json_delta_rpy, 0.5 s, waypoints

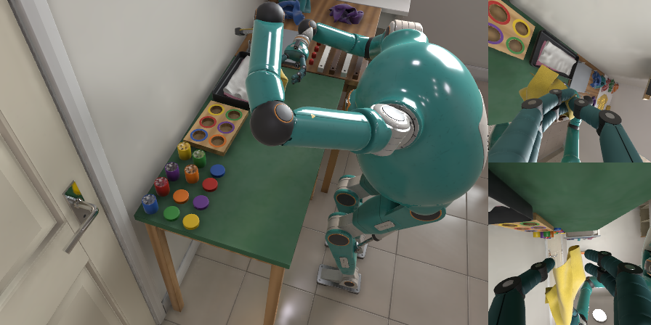R 414 -140 126, 7 96 -26, -100 8 1, 44, tips 0 -31 145, 12 30 147, -12 30 146. L 466 -6 340, 24 -67 -71, 25 -66 71, 0, tips 0 2 143, 12 -1 144, -12 -5 146. Base. Camera 181 1010 1009, 21 -62 -76, -94 -33 1

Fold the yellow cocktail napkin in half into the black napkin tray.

{"right": {"position": {"x": 1.9, "y": 3.4, "z": 1.5}, "rotation": {"roll": 0.8, "pitch": -0.3, "yaw": 2.6}, "thumb": {"thumb_x": 0.0, "thumb_y": -0.6, "thumb_z": -0.2}, "index": {"index_x": 0.0, "index_y": 0.7, "index_z": 0.0}, "middle": {"middle_x": 0.0, "middle_y": 0.1, "middle_z": -0.1}}, "left": {"position": {"x": 5.1, "y": -2.9, "z": -1.6}, "rotation": {"roll": 0.2, "pitch": -0.3, "yaw": -17.6}, "thumb": {"thumb_x": 0.0, "thumb_y": -26.3, "thumb_z": -18.4}, "index": {"index_x": 0.0, "index_y": 19.8, "index_z": -11.9}, "middle": {"middle_x": 0.0, "middle_y": 23.9, "middle_z": -13.9}}, "base": {"forward": 0.1, "left": 0.0, "turn_left": 0.0}}
